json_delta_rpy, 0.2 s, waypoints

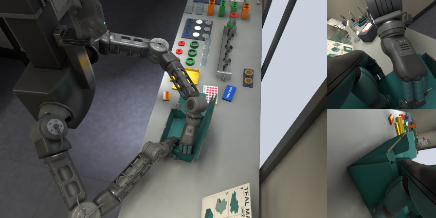R 502 -96 33, 59 -4 -81, 1 100 -5, 53, tips 15 16 125, 21 86 125, 5 83 125, -13 78 122. L 531 -94 102, -1 -2 -100, 17 98 -2, 39, tips 15 -19 124, 21 -74 125, 4 -73 124, -12 -75 121. Base. Camera 530 -656 1178, -10 58 -81, 99 13 -2

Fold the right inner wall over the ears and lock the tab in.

{"right": {"position": {"x": -0.8, "y": 1.2, "z": 0.0}, "rotation": {"roll": 0.0, "pitch": 0.1, "yaw": -0.1}, "thumb": {"thumb_x": -0.5, "thumb_y": -1.0, "thumb_z": 0.0}, "index": {"index_x": 0.0, "index_y": 0.5, "index_z": 0.0}, "middle": {"middle_x": 0.1, "middle_y": 0.7, "middle_z": 0.0}, "ring": {"ring_x": 0.0, "ring_y": 0.9, "ring_z": 0.0}}, "left": {"position": {"x": 0.2, "y": 4.1, "z": -13.0}, "rotation": {"roll": 1.7, "pitch": 0.0, "yaw": 0.3}, "grip": 0.43, "thumb": {"thumb_x": -0.1, "thumb_y": 0.1, "thumb_z": 0.5}, "index": {"index_x": -0.2, "index_y": -1.5, "index_z": 0.3}, "middle": {"middle_x": -0.8, "middle_y": -3.0, "middle_z": 2.9}, "ring": {"ring_x": 0.0, "ring_y": 0.3, "ring_z": 0.0}}}
